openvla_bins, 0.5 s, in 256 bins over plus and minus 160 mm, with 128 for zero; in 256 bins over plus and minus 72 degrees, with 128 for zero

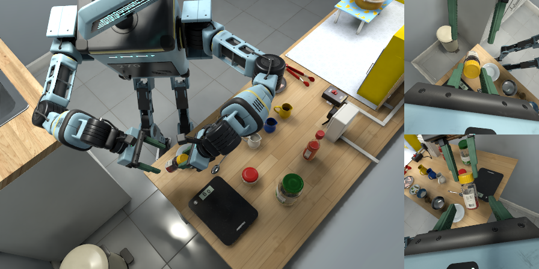R -139 76 921, 78 38 49, -12 86 -49, 76. L -55 79 909, -54 34 77, 23 -82 52, 38. Camera 1877, -8 -49 -87

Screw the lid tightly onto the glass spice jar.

147 135 141 128 128 128 159 128 128 128 128 128 128 65
